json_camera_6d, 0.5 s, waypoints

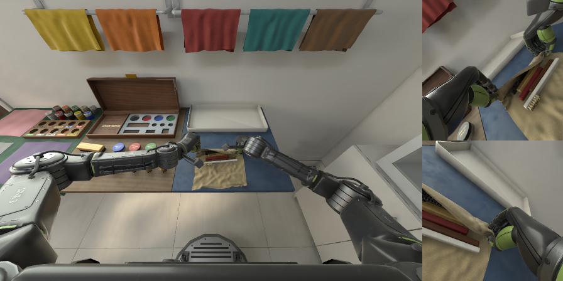R 142 55 726, 0 59 81, 0 -81 59, 11, tips 16 36 123, 21 61 125, 4 62 124, -13 59 122, -28 61 109. L -66 35 673, 14 35 93, -36 89 -29, 0, tips 15 -38 125, 21 -49 125, 4 -46 125, -13 -47 122, -28 -48 109. Base. Head 0 49. Camera 1405, 0 -66 -75
{"right": {"position": [0.142, 0.055, 0.726], "rotation": [-1.000, -0.001, -0.003, -0.001, -0.810, 0.587], "gripper": 0.011, "thumb": [0.016, 0.036, 0.123], "index": [0.021, 0.061, 0.125], "middle": [0.004, 0.062, 0.124], "ring": [-0.013, 0.059, 0.122], "little": [-0.028, 0.061, 0.109]}, "left": {"position": [-0.066, 0.035, 0.673], "rotation": [0.924, 0.291, -0.248, -0.357, 0.890, -0.285], "gripper": 0.000, "thumb": [0.015, -0.038, 0.125], "index": [0.021, -0.049, 0.125], "middle": [0.004, -0.046, 0.125], "ring": [-0.013, -0.047, 0.122], "little": [-0.028, -0.048, 0.109]}, "base": [0.000, 0.000, 0.000], "head": [0.002, 0.850]}

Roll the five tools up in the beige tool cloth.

{"right": {"position": [0.143, 0.061, 0.726], "rotation": [-1.000, 0.002, -0.001, -0.002, -0.808, 0.589], "gripper": 0.000, "thumb": [0.016, 0.043, 0.121], "index": [0.021, 0.057, 0.124], "middle": [0.004, 0.060, 0.124], "ring": [-0.013, 0.057, 0.122], "little": [-0.028, 0.059, 0.109]}, "left": {"position": [-0.066, 0.035, 0.673], "rotation": [0.924, 0.291, -0.248, -0.357, 0.890, -0.285], "gripper": 0.000, "thumb": [0.017, -0.060, 0.116], "index": [0.020, -0.037, 0.120], "middle": [0.004, -0.042, 0.123], "ring": [-0.013, -0.048, 0.122], "little": [-0.028, -0.049, 0.109]}, "base": [0.000, 0.000, 0.000], "head": [0.002, 0.850]}
